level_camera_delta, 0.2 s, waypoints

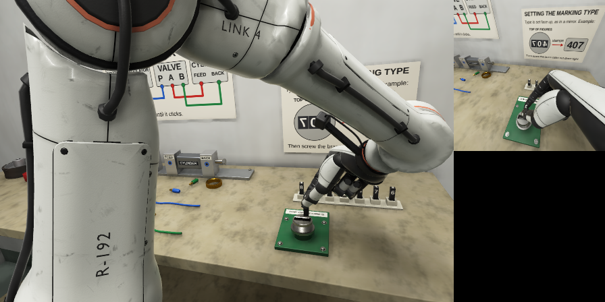R 155 340 574, -52 82 24, 42 -1 91, 0, tips 22 53 176, 23 81 177, 9 64 89, -14 61 79, -31 60 72. Base. Camera 1331, -4 33 94, 99 11 0

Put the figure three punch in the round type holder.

R499504495500499500500t502516495i502485495m500500500r500500500l501500500
